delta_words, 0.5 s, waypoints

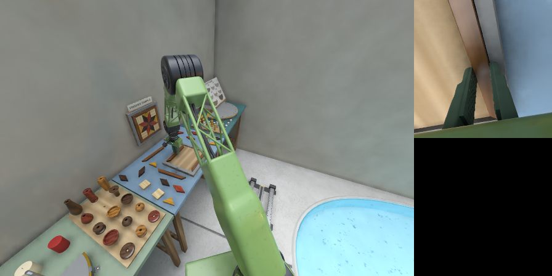R -232 702 785, 0 100 0, -90 0 44, 20. Base. Head -12 36. Camera 721, 0 58 81, 100 0 0

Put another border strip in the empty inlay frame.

R down 19 tipaway 0 close 8 B500500500 E501500
